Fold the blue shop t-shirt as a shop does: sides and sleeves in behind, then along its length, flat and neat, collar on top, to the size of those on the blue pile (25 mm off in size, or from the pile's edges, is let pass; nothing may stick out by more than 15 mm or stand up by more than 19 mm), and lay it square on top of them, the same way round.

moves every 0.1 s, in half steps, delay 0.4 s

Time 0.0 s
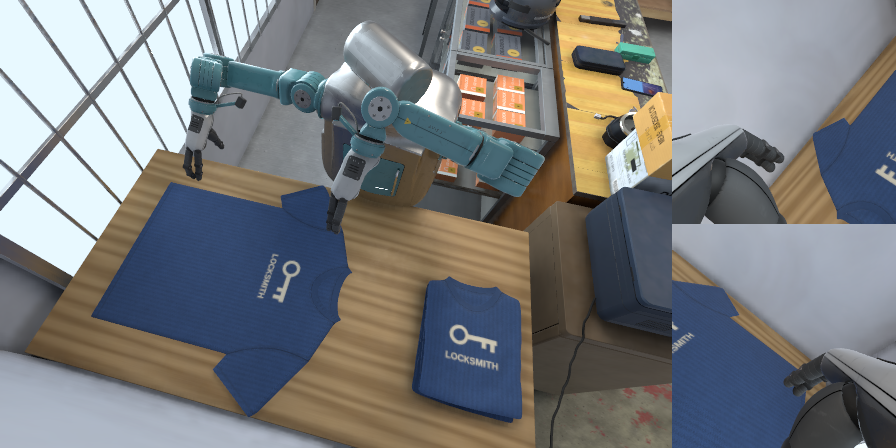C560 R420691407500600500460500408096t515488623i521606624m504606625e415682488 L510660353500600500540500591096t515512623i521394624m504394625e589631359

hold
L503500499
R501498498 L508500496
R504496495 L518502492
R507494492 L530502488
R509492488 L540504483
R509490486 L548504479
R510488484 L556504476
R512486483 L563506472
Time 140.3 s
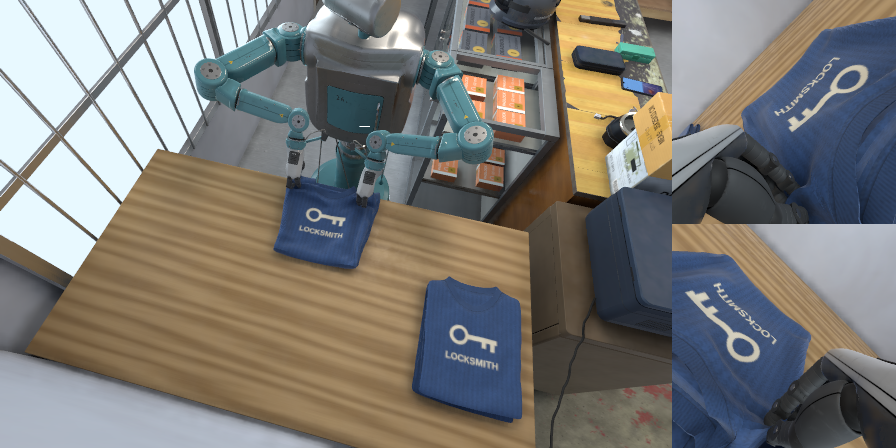C560 R476748430500600500476500403000t512539625i522548625m502551624e414679473 L532754417500600500524500597004t515468626i522446626m504450627e605683421

Lt505455477i496526486m502517490
hold
hold
Li497526485
L500500500
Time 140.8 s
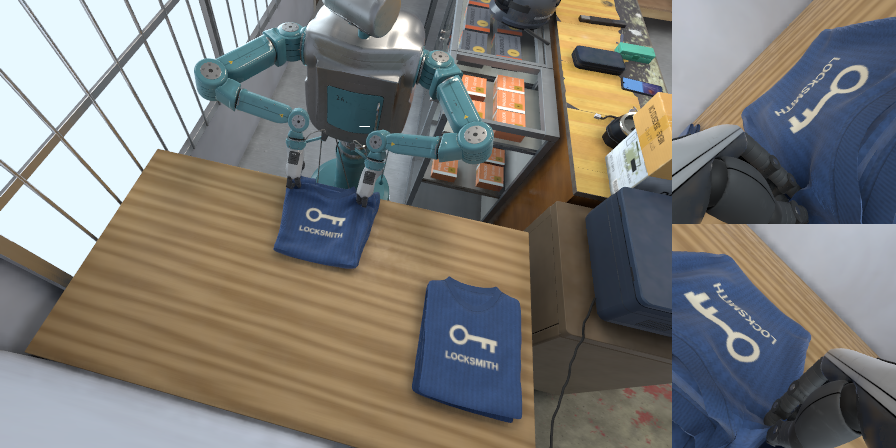C560 R476748430500600500476500403000t512539625i522548625m502551624e414679473 L532754417500600500524500597001t515467626i522450625m504450627e605683421

R501496498 L501494498t506456476
R499492496 L499486496e500484500
R498488495497500501500 L499478496
R498484495 L498470495i497527485
R498480493497500501500 L497464490
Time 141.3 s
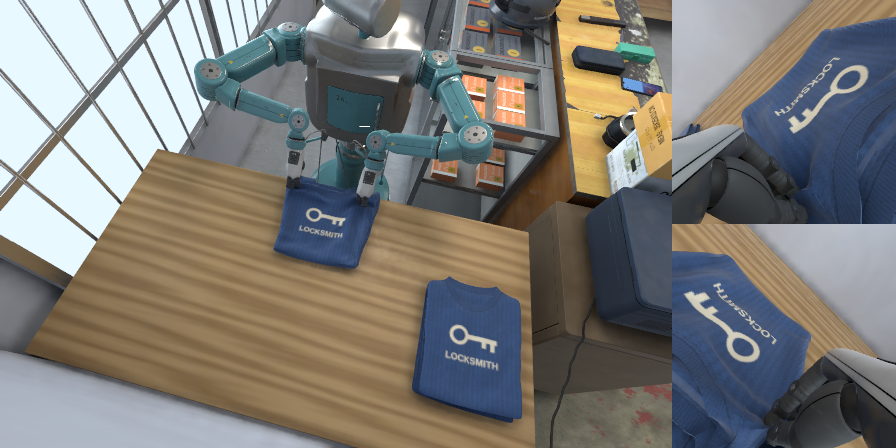C560 R476748430500600500476500403000t512539625i522548625m502551624e414679473 L532754417500600500524500597001t515466626i521450626m503450627e605682421

R499476491497500501500 L498462489497500501500
R498478493496500501500 L498464487495500502500
R498478493 L496468488495500502500
R498480493497500501500 L496472488496500501500
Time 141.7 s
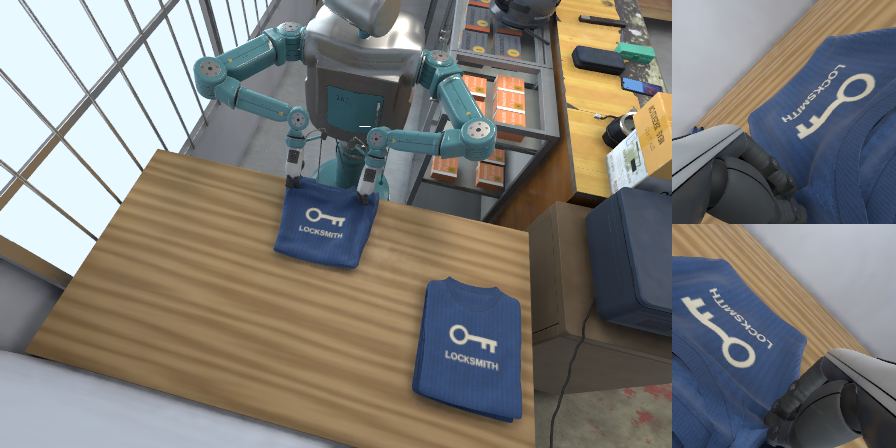C560 R476745429500600499476499403000t512539625i522548625m502551624e414678473 L532749416500600500524500597001t515466625i521449626m503450627e605679421

R498484493497500501500 L498476489e499480502
R499490496 L499484491497500501500
R499492497 L499490496
L501496498
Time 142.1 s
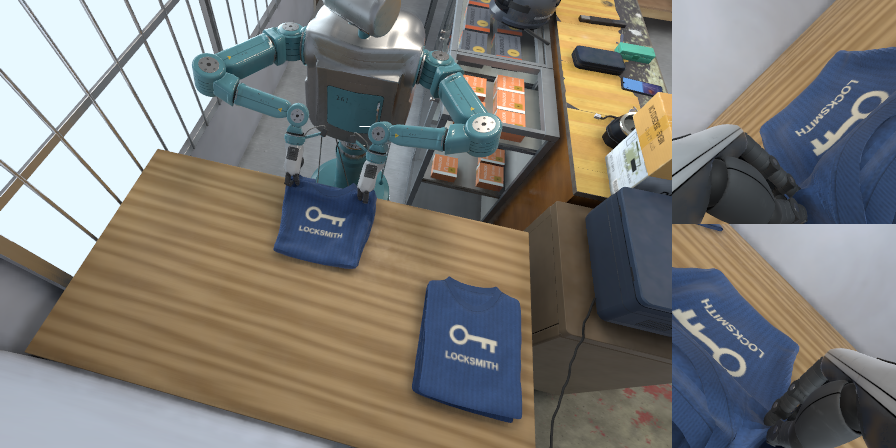C560 R475740427499600496476496403000t512539625i522548625m502551624e413676474 L531741414499600497524503597001t515465625i521449626m503450627e607675422

hold
hold
hold
hold
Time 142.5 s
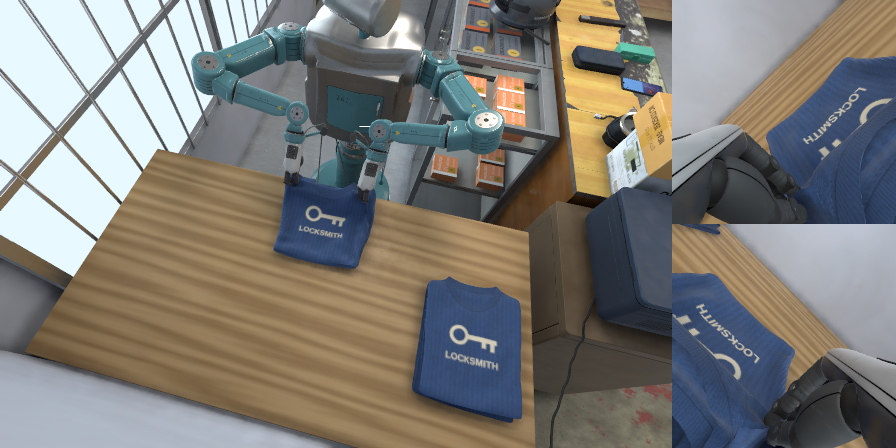C560 R475738426499600495476495403000t512539625i522548625m502551624e413674474 L531738412499600495524505597001t515465625i521449626m503450627e607672422

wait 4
R498494493 L498494495
R497486486498500499500 L498486489
R496476477 L497476480498500499500
R492466469e501476503 L496466469
R490460462497500501500e504468501 L493458461497500501500
R490454458e506472500 L492454457497500501500
R490452456497500501500 L492452457
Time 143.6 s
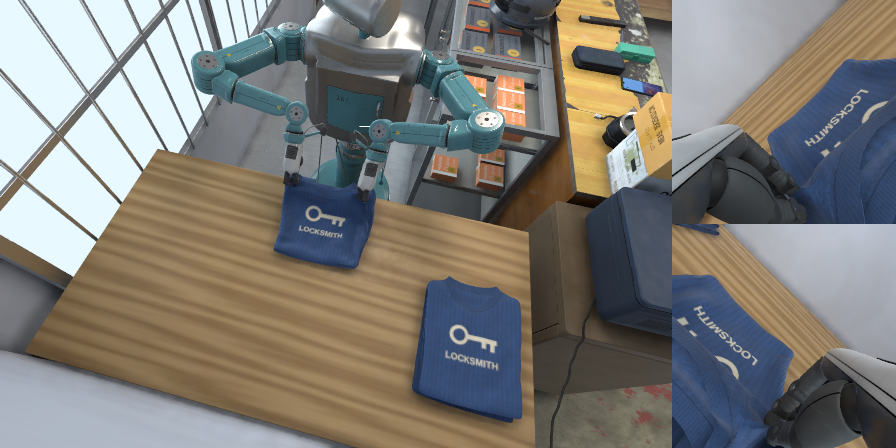C560 R475737425499600495476495403000t512539625i522548625m502551624e413673474 L531737411499600495524505597001t515465625i521449626m503450627e607672422

R490454456 L492454457497500501500
R491458461497500501500 L491458461
R493462466 L494462464497500501500
R494472475 L494470475
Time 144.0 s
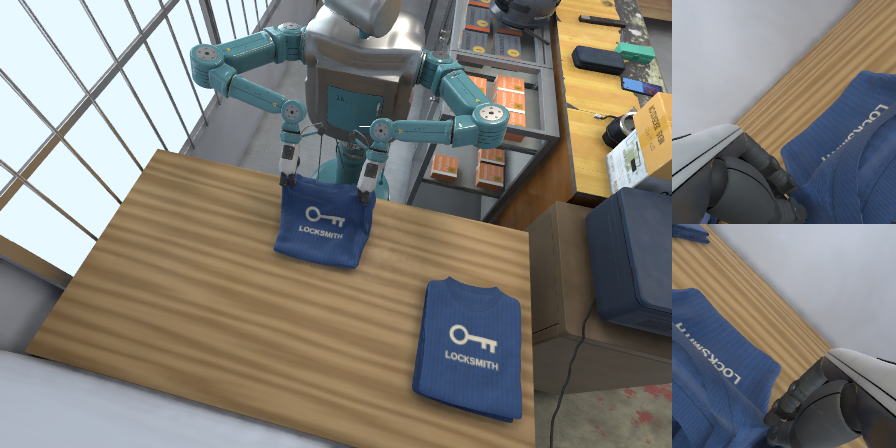C560 R473729417498600494476493403000t512539625i522548625m502551624e414668475 L530729403499600494524507597001t515465625i521449626m503450627e608667423

R495482483 L497482484
R498490493498500499500 L498492493498500499500
R499496497
hold
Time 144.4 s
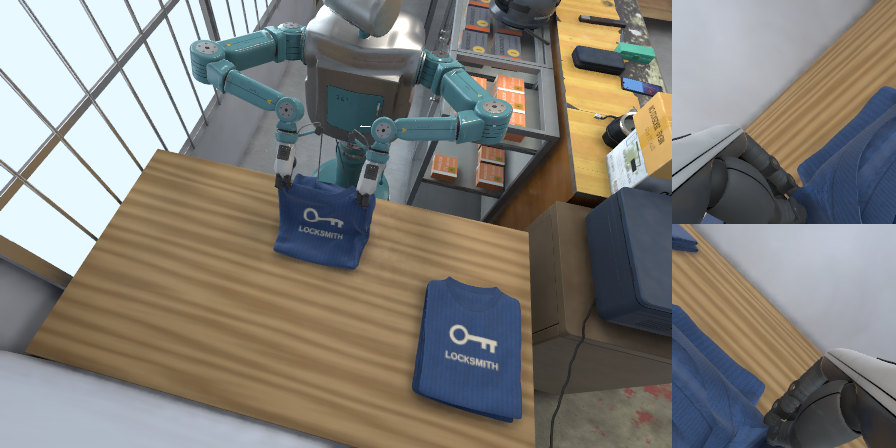C560 R471719408498600492476492403000t512539625i522548625m502551624e415664474 L528719394498600492524508597001t515465625i521449626m503450627e608664424

hold
R500502500
hold
hold
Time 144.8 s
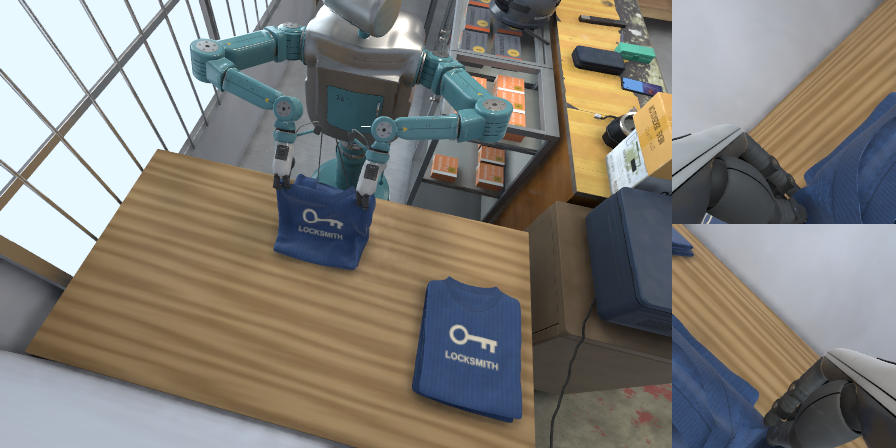C560 R471717406498600492476491403000t512539625i522548625m502551624e415664474 L527717392498600491524509597001t515465625i521449626m503450627e608663424

R500502500
hold
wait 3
R498494493 L498492493
R497486486 L497486486e499488502
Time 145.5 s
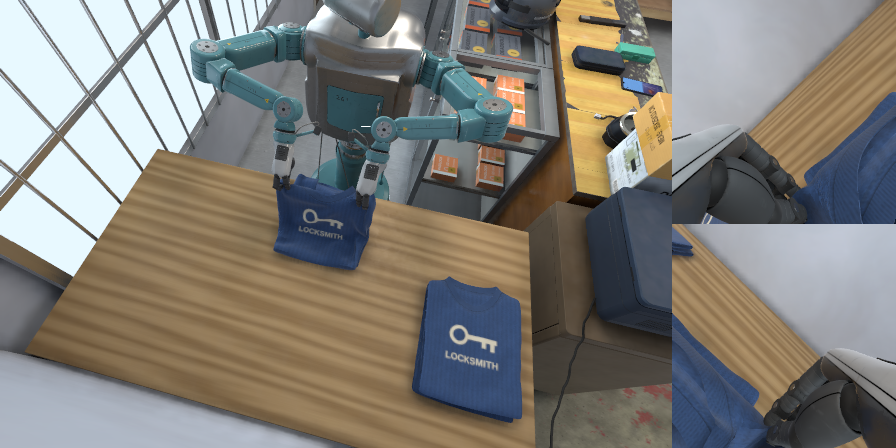C560 R471717406498600492476491403000t512539625i522548625m502551624e415664474 L527717392498600491524509597001t515465625i521449626m503450627e608663424

R494474476497500501500 L496474475e493486502
R493466468e510482495 L495466466497500501500e495486502
R491456454496500501500e515478493 L491456454496500501500e489486500
R488452447496500501500 L489452447496500501500e485482501
R486452439495500502500 L488452440495500502500
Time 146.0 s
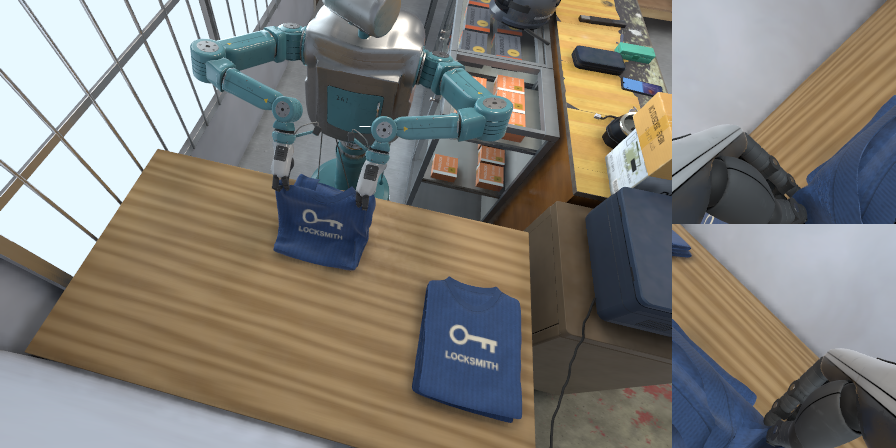C560 R470715404498600491476491403000t512539625i522548625m502551624e416664474 L527715390498600491524509597001t515465625i521449626m503450627e607662424

R485454435495500502500 L486454433493500502500
R484460428493500502500 L486460429493500502500
R482466425493500502500 L484466426493500502500
R482474427493500502500 L484474426493500502500
